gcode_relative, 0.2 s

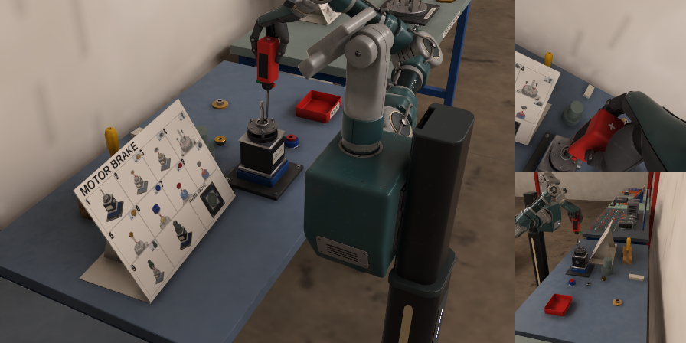R 414 -321 1128, 6 14 -99, 100 -7 5, 35, tips 16 20 124, 23 71 125, 6 70 125, -10 43 56, -22 42 51. Base. Camera -279 973 1803, 40 -71 -57, -88 -48 -2

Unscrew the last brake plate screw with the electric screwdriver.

G91 G1 X-0.4 Y17.7 Z-0.7 A0.7 B-0.5 C0.0 S20.0
